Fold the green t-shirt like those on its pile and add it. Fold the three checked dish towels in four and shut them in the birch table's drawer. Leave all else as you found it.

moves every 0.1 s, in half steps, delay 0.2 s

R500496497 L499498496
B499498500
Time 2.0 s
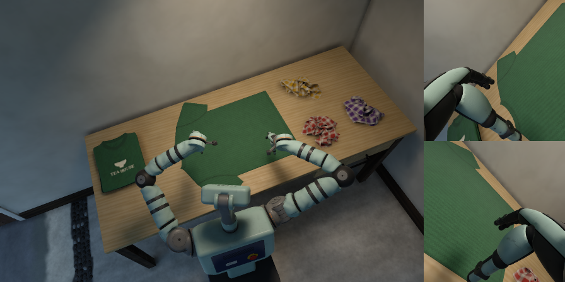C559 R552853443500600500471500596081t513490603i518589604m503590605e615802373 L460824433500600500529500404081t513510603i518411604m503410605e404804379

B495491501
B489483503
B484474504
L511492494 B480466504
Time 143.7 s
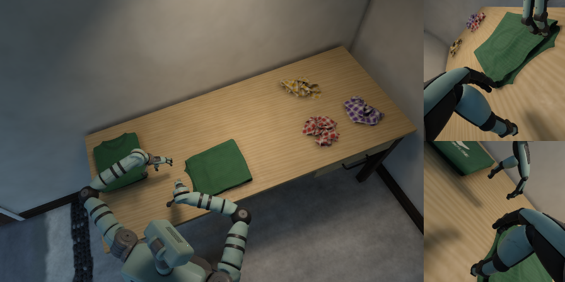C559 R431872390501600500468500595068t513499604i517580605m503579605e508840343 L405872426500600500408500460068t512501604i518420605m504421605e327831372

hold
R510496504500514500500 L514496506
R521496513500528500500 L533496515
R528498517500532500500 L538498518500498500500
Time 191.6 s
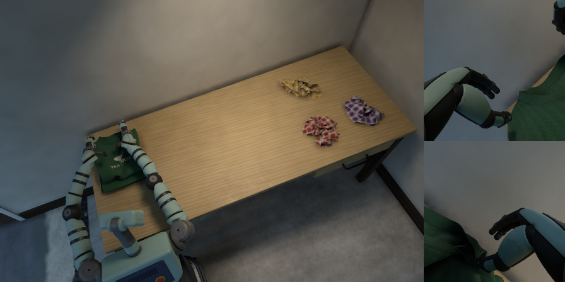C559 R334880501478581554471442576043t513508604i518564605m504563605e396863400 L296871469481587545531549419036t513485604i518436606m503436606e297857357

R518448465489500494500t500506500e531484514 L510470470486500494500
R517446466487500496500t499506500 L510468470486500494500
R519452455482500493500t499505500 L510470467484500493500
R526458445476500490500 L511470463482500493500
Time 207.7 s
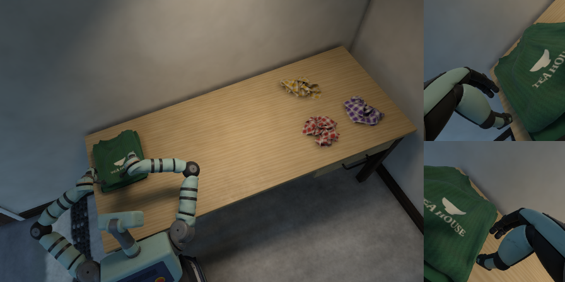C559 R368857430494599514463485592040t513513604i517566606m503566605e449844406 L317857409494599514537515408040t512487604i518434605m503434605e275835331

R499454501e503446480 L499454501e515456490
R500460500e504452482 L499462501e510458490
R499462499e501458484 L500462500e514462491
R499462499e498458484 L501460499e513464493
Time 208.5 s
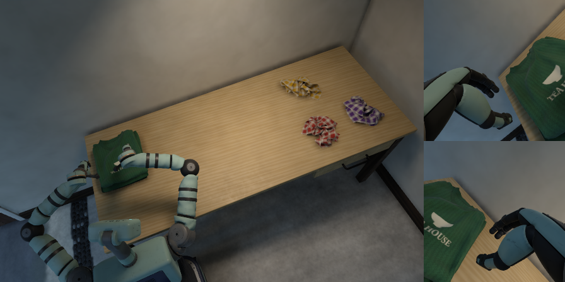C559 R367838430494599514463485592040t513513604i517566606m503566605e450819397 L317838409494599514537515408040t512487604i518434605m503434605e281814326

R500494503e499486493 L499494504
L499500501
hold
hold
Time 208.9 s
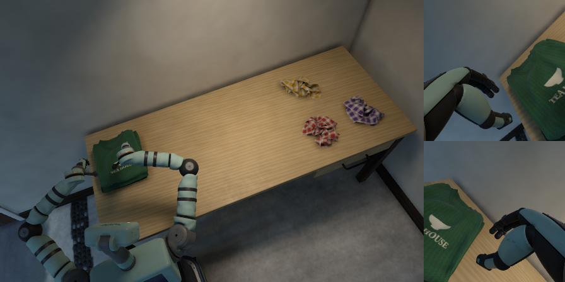C559 R367837430495599513463486592040t513513604i517566606m503566605e450816395 L317837410495599513537514408040t512487604i518434605m503434605e282811325

R500492497
L503492494
B500498500
B499495500
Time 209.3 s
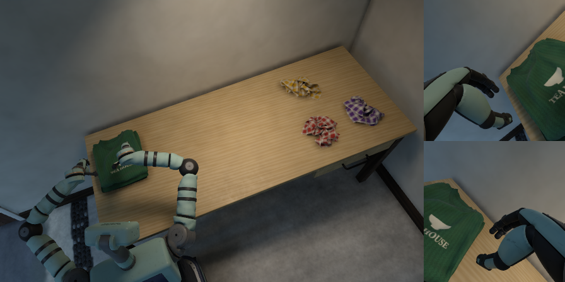C559 R367836431495599513463486592040t513513604i517566606m503566605e450816395 L317837410495599513537514408040t512487604i518434605m503434605e282811325

B498491500
R504496499499500501500 B498487500
B497483500
B496479500
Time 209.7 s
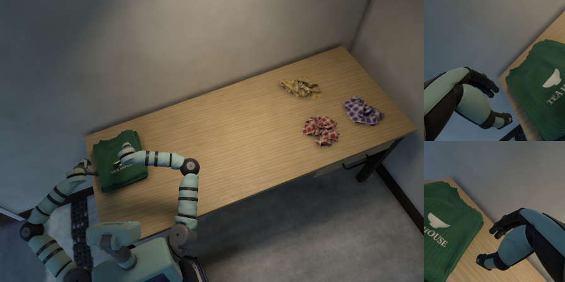C559 R370836431495599513463486592040t513513604i517566606m503566605e454816396 L320837411495599513537514408040t512487604i518434605m503434605e285811326

B495475499
B495471499
B494467500
B494464500
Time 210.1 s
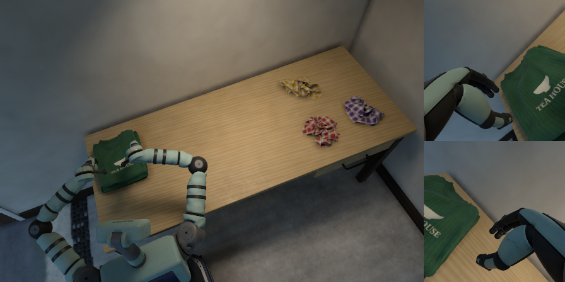C559 R381836434495599513463486592040t513513604i517566606m503566605e465816398 L331837413495599513537514408040t512487604i518434605m503434605e296811328

B493461499
B492457499
B491453500
R506496497 B491450500
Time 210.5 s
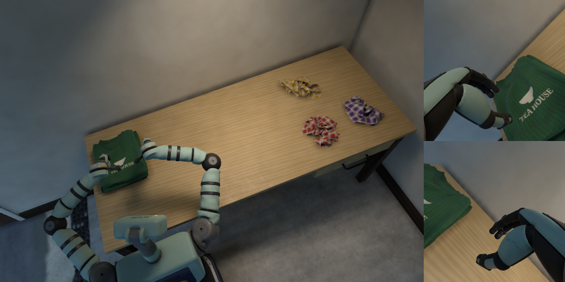C559 R398836438495599513463486592040t513513604i517566606m503566605e482816402 L348837418495599513537514408040t512487604i518434605m503434605e313811332

B491447499
B490445499
R503498500 B490443499
B489440499
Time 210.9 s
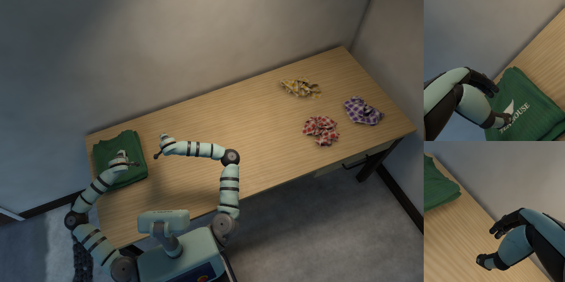C559 R422836443495599513463486592040t513513604i517566606m503566605e505816407 L371837423495599513537514408040t512487604i518434605m503434605e336811338

B489437499
B489435499
B488433499
B487432499
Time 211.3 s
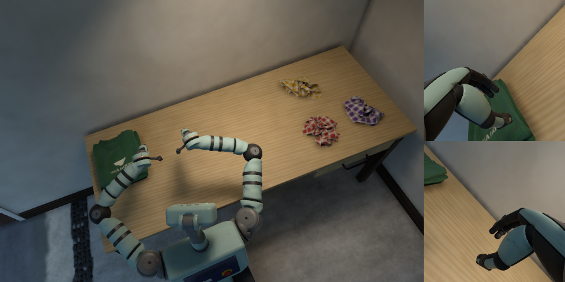C559 R449836449495599513463486592040t513513604i517566606m503566605e533816413 L399837429495599513537514408040t512487604i518434605m503434605e363811344

B488431499
B488429499
B487428499
B487428499
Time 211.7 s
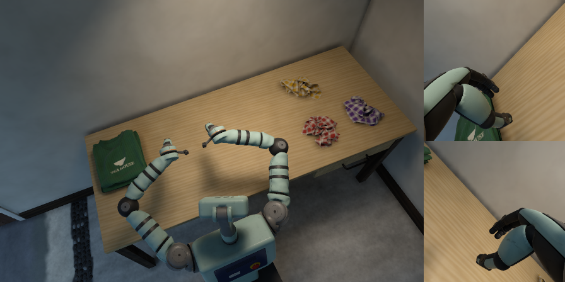C559 R480836456495599513464486592040t513513604i517566606m503566605e564816420 L430837436495599513536514408040t512487604i518434605m503434605e394811351

B487427499
B487426499
B487426499
B487427499
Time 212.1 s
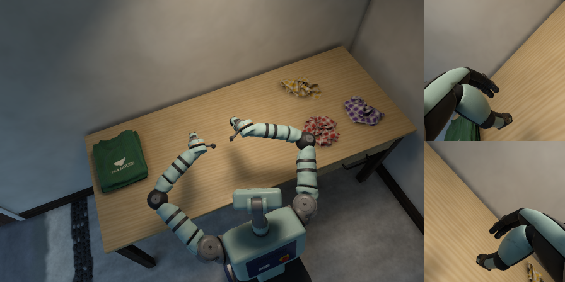C559 R513836463495599513464486592040t513513604i517566606m503566605e596816426 L462837443495599513536514408040t512487604i518434605m503434605e426811358

B487427499
B487427499
B487428500
B487430500
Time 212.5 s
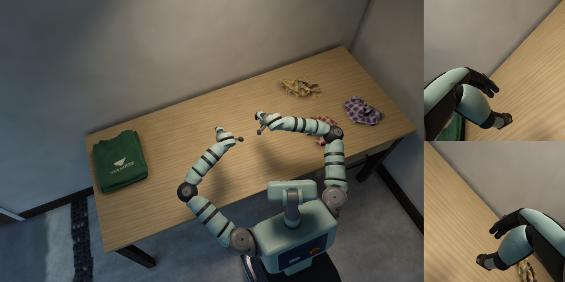C559 R546836470495599513464486592040t513513604i517566606m503566605e629816433 L495837451495599513536514408040t512487604i518434605m503434605e459811366

B487431499
B488432499
B488433499
B488435499
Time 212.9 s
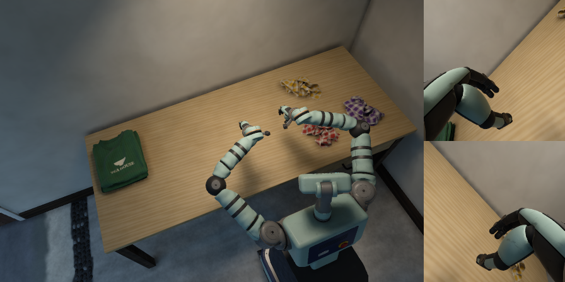C559 R577836476495599513464486592040t513513604i517566606m503566605e659816439 L526837457495599513536514408040t512487604i518434605m503434605e490811372

B489438499
B490440499
B490442499
B490445499
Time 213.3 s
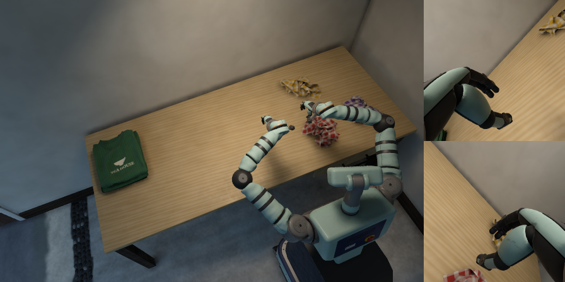C559 R605836482495599513465486593040t513513604i517566606m503566605e687816445 L554837463495599513535514407040t512487604i518434605m503434605e517811378

B490448500
B491450500
B492453499
B492457499
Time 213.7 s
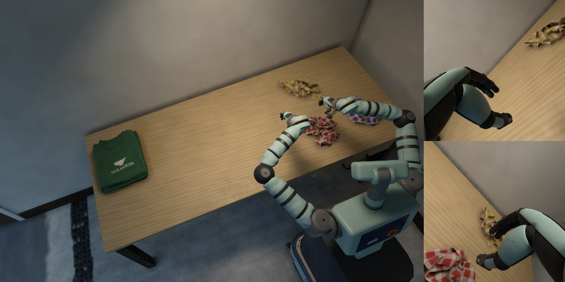C559 R629836487495599513465486593040t513513604i517566606m503566605e711816450 L578837468495599513535514407040t512487604i518434605m503434605e541811383

B493461500
B494464500
B494468499
B495472499
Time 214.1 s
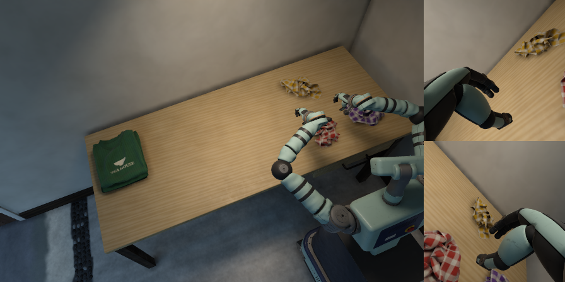C559 R647836491495599513465486593040t513513604i517566606m503566605e729816453 L596837472495599513535514407040t512487604i518434605m503434605e559811387

B496475500
B496479500
B497483500
B498487500
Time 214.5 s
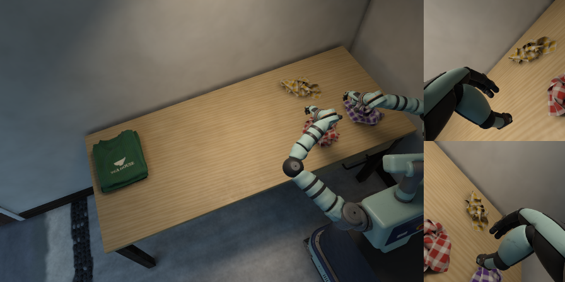C559 R658836493495599513465486593040t513513604i517566606m503566605e740816455 L607837474495599513535514407040t512487604i518434605m503434605e570811389

B498491500
B499495500
hold
hold
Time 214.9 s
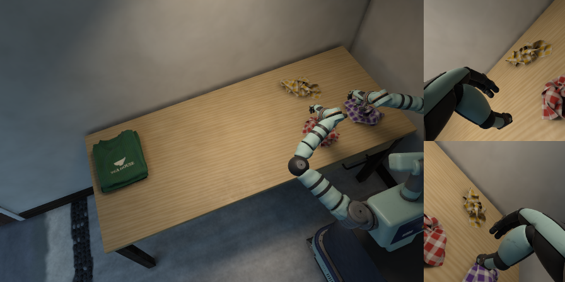C559 R663836494495599513465486593040t513513604i517566606m503566605e745816456 L612837475495599513535514407040t512487604i518434605m503434605e574811390

hold
hold
hold
R496526487513502504500t500502500i500497500m500498500 L493538507496500499500t500498500i500502500m500502500
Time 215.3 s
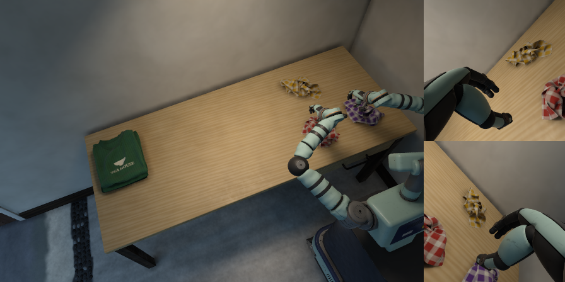C559 R662836494495599513465486593040t513513604i517566606m503566605e745816456 L611837475495599513535514407040t512487604i518434605m503434605e574811390

R487556479526504508500t500505500i500494500m500495500 L485582518493500499500t500495500i500505500m500505500
R483566477530506510500 L483596523491502497500
R483562475530506510500t500504500m500496500 L485588521493502496500i500502500m500501500
R483560472530504510500t500503500i500496499m500499500 L489580517493500496500t501487498i500508499m500504499
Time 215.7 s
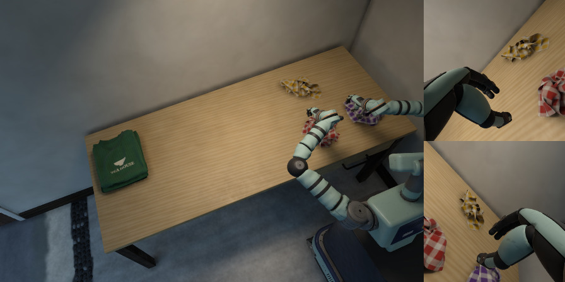C559 R660846491491596528469471590032t513516604i517561606m503562605e746822457 L609851478496600509535509407033t513483604i518438605m503438605e574819392

R484558470530504510500t501511498i500492498m500497499 L490572516493500499500t500498500i500502500m500501500
R483556472528506508500t499500500i500499500m500499500 L493566516496498499500t501491498i500507499m500505499
R481556473526508508500t500498500i500503500 L494564514497496497500t500505501i500497501m500500501
R480554475524510507500i500505501 L499558513496496499500
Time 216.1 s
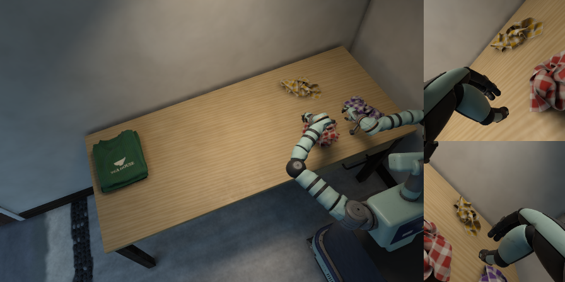C559 R656860486486586549475449582022t513523604i517555604m503559605e742833458 L606868483498600503535504406023t513477604i518443605m503440605e575828395

R479552473524510507500 L502552513497496500500
R480550472525510505500e455560492 L504546513499496499500m500499500
R480544472523508505500 L506540508499496499500
R489526480514504503500 L503522503t500501500
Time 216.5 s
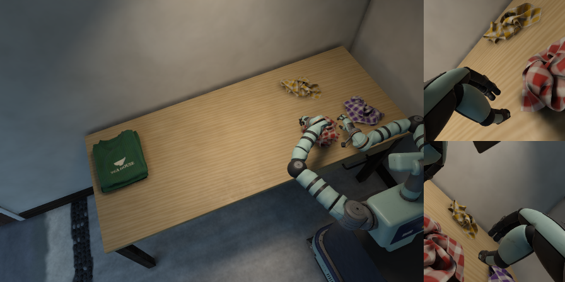C559 R651871482486575565484434573028t513519604i517560605m503560605e732847458 L606881486500600500538500407028t513481605i518440606m503440606e578835398

L503506500
hold
hold
L500496497
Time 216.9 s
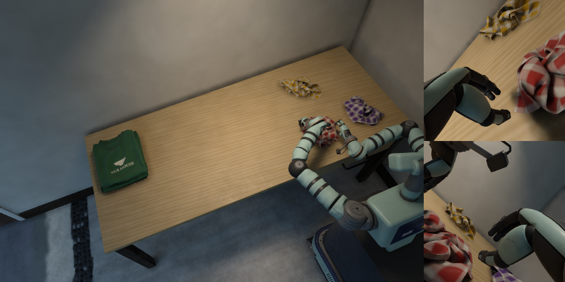C559 R650875479486570570486429569029t513519604i517560605m503560605e729852456 L607884487500600500539500408029t513482605i518440606m503440605e579837399

hold
L500494497
hold
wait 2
R496510501504510501500t500501500i500498500m500499500 L506516500
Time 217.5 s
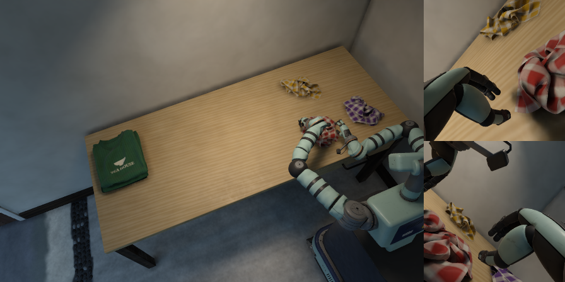C559 R649875479486570570486429569029t513519604i517560605m503560605e729852456 L606884487500600500539500408029t513482605i518440606m503440605e579836399

R492522506510518501500t500507499i500494499m500498499 L510534504501498501500
R492526506513518501500t500501500i500497500m500498500 L509538506
R493522507510516501500t500504500i500497500e474548480 L507528504503500500500
R497518511506510500500t501514497i500491498m500495499e486530486 L506520500
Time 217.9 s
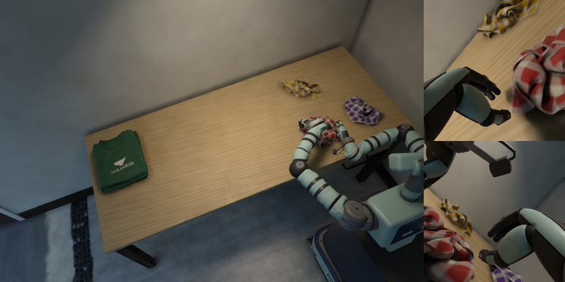C559 R648880481494566575495425565023t513522604i517556605m503558605e724859454 L608891488499600501540501408029t513482605i518440606m503440605e581840400

R500516514t500499500i500499500m500499500e494502497 L506514497
R500514517t500507498i500495498m500496499 L503508497
R502512518t499494502i500505501m500501501 L501510499
R502510516 L501508499
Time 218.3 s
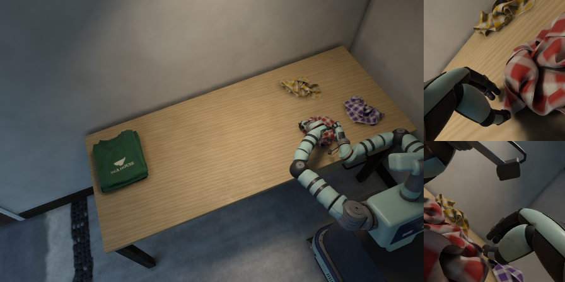C559 R648883485496564577496423564014t513527603i517552604m503555604e722862452 L608894488499600502540502408029t513482605i518440606m503440605e581842400

R502508513 L501506499
R501506510 L500504497
R500504508 L500502497
R501504507 L501502496
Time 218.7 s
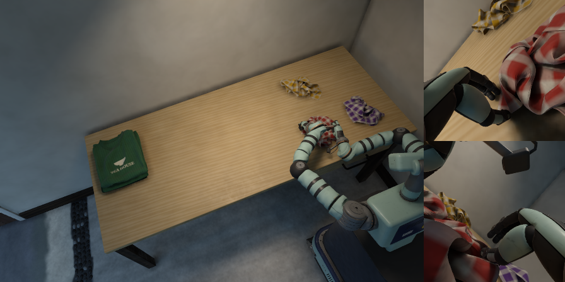C559 R648886488496564577496423564020t512523605i517556605m503556605e723861452 L608897488500600501540502408029t513482605i518440606m503440605e582844400

R500504506 L503502497
R501502504 L501502499
R500500503
hold
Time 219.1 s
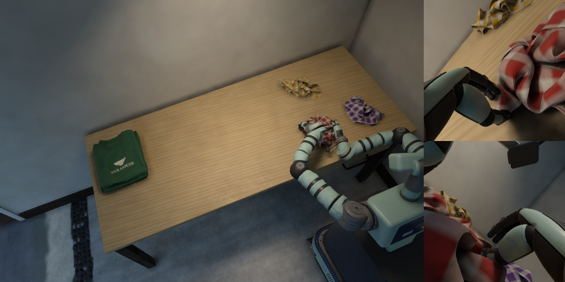C559 R648887490496564576496423564020t512523605i517556605m503556605e722861452 L608897488499600502540502408030t513482605i517439606m503440605e582844400

hold
Li501500499
hold
Rt500504500i500498500m500497500 Lt500497500i500504500m500503500
Rt500506500i500495500m500495500 Lt500495500m500505500
Rm500495500 Lm500505500
Rt500505500i500495500m500495500 Lt500494500i500505500m500505500
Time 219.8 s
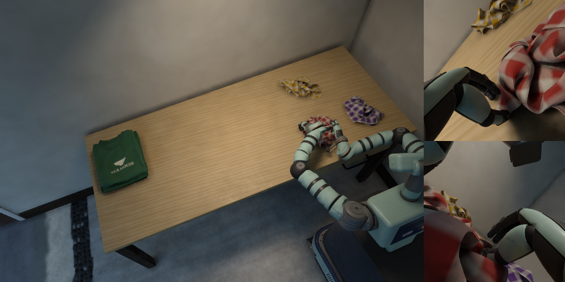C559 R647888490496564576496423564017t512525605i517555605m503555605e722861453 L608897488500600502540501408028t512482605i518441605m503441605e582844400

Rt500505500i500495500m500495500 Lt500494500i500505500m500505500
Rt500505500i500495500m500495500 Lt500494500i500505500m500505500
Rt500505500i500495500m500494500 Lt500493500i500506500m500505500
Rt500505500i500494500m500494500 Lt500493499i500506500m500505500
